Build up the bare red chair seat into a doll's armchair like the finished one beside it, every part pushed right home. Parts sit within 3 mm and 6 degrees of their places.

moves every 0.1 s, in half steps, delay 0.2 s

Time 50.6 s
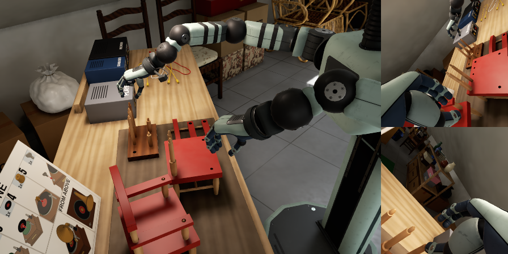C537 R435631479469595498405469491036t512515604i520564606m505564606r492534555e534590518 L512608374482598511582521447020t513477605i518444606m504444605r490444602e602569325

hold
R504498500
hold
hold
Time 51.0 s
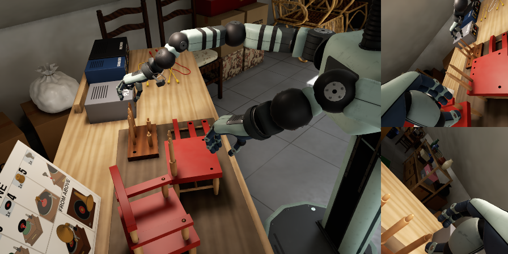C537 R433636482467595498406467493036t512515604i520564606m505564606r492534555e534594519 L512608374482598511582521447020t513477605i518444606m504444605r490444602e602569325

hold
hold
R503498498
hold
R503498498
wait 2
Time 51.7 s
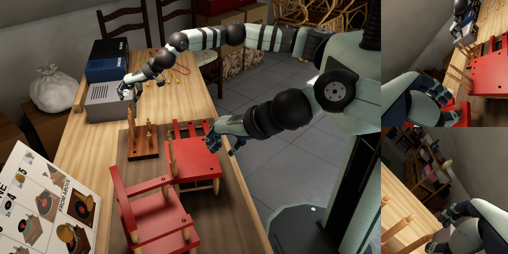C537 R433636481467595498406467493036t512515604i520564606m505564606r492534555e534594519 L512608374482598511582521447020t513477605i518444606m504444605r490444602e602569325

hold
R504518502t500505500i500495500m500496500e499518498
R507538503t500506500i500494500m500494500e499528503
R505546504t500506500i500493500e498530501
R504542502t500505500i500493500m500494500
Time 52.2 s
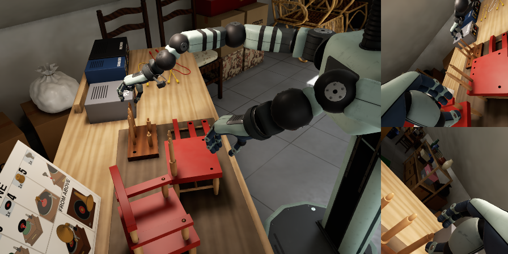C537 R433637481467594498406467493035t513516604i520563606m505563605r492534555e534595520 L512608374482598511582521447020t513477605i518444606m504444605r490444602e602569325

R504540502t500504500i500493500m500494500
R503534501t500504500i500493500m500494500
R503518501t500504500i500493500m500494500
Rt500504500i500493500m500494500
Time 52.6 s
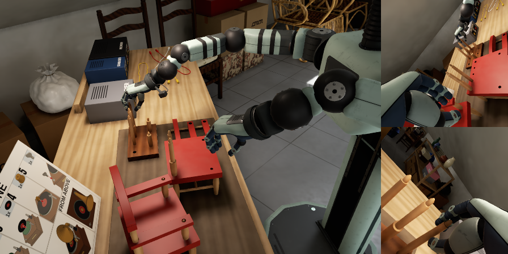C537 R434648482467595498406467493018t513523605i520553606m505554606r492534555e534600521 L512608374482598511582521447020t513477605i518444606m504444605r490444602e602569325

Rt500505500i500493500m500494500
Rt500505500i500493499m500494500
Rt500501500
Rt500505498i499496498m500498498
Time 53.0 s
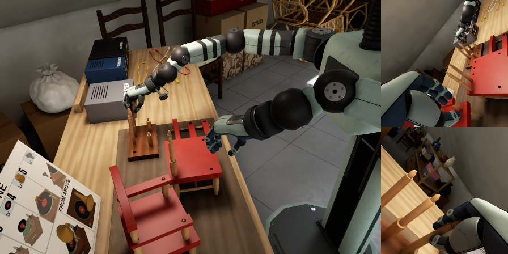C537 R434649482467595498406467493007t513527605i521546607m505548606r492534555e534601521 L512608374482598511582521447020t513477605i518444606m504444605r490444602e602569325

R503500501t501509497i498497498m499497497r500500498
Ri499498499
Rt501509497i499496499m500495498r500500497
Rt501508498
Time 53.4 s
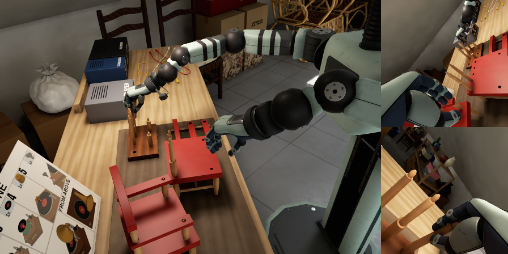C537 R434649482467595498406467493005t512528604i520544605m505547605r492534554e534601521 L512608374482598511582521447020t513477605i518444606m504444605r490444602e602569325

R503494501r500500498
R503482501
R503466498r500500498
R510456496
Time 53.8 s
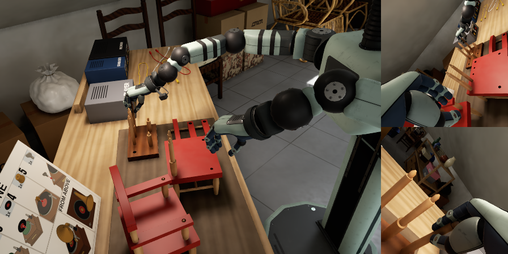C537 R434649482468595498406467493004t513528604i521543606m506547606r492534552e534601521 L512608374482598511582521447020t513477605i518444606m504444605r490444602e602569325

R518448491499498498500
R544442480501494497500r500501498
R570436464502490496500
R587440458502488496500
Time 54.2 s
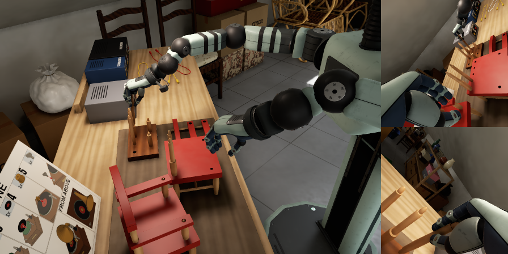C537 R436640480468595497406468492004t512528605i521543606m506547605r492534550e534597522 L512608374482598511582521447020t513477605i518444606m504444605r490444602e602569325

R591444453501486494500e512478519
R592450448502484492500e507480507
R588454441502484492500
R581456429503484493500
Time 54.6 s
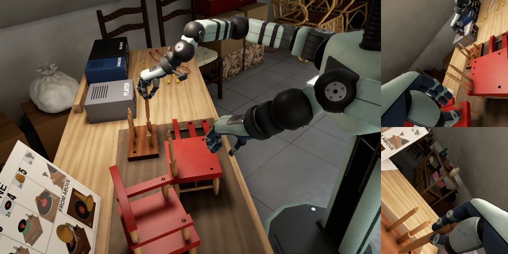C537 R454628471472596496406471483004t512528605i521543606m506547605r492535548e538591528 L512608374482598511582521447020t513477605i518444606m504444605r490444602e602569325

R572462418503484493500
R557470406502482492500
R544478396502482492500
R529486391504482491500
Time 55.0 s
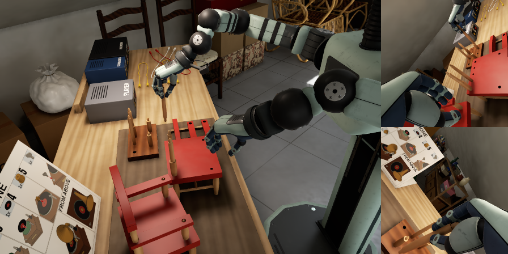C537 R470620455477597495407476471004t512528605i521543606m506547605r492535548e537584524 L512608374482598511582521447020t513477605i518444606m504444605r490444602e602569325

R518494388502484492500
R510500386502484492500
R507508393500486493500t502509498r499501500
R506516414500488496500
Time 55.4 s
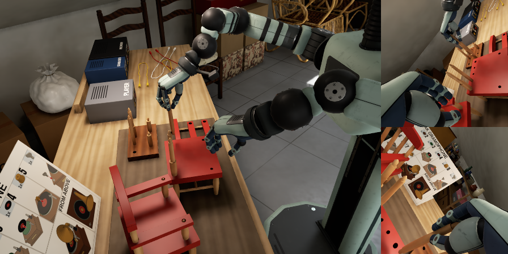C537 R475617432483598494410483460004t512528605i521543606m506547605r492535548e533578507 L512608374482598511582521447020t513477605i518444606m504444605r490444602e602569325

R505524443501492497500
R503516475
R503506493500498500500
R502498503
